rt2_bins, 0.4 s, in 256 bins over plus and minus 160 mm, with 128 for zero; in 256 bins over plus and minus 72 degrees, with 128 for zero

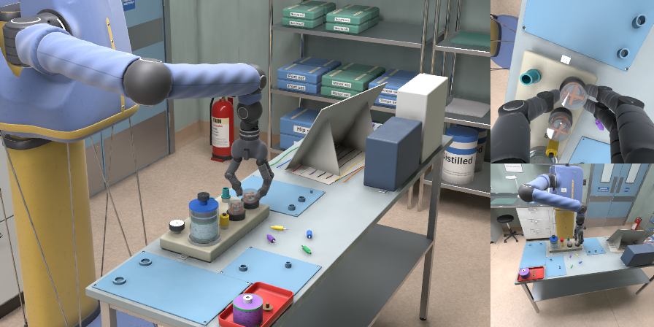R 674 31 55, 0 0 -100, 96 29 0, 39, tips 0 -31 176, 15 30 178, -15 30 178. Base. Camera 1766 -1876 1052, -46 80 -38, 87 50 0

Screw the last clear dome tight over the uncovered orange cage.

0 128 128 128 128 128 157 177 128 115 131 128 138 130 128 138 130 128 128 128
